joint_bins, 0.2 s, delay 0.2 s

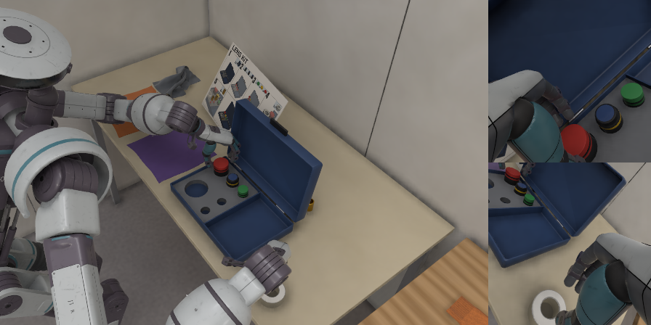R joints -18 53 61 121 90 -76 -27, 413 -595 137, -1 1 -100, 90 43 0, 40, tips 21 28 153, 30 88 154, 6 88 155. L joints 77 18 -63 121 23 -98 55, 609 -122 85, 3 0 -100, -95 31 -3, 61, tips 21 -17 154, 30 -98 154, 6 -98 155. Torso joints 418. Base. Camera -86 -1047 1263, 46 53 -72, 77 -64 2

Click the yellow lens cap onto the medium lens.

128 128 128 128 128 128 128 85 128 128 128 128 128 128 128 128 128 129 135 134 141 135 120 129 129 128 128 128 128 128 128 128 128 128 128 128 128 128
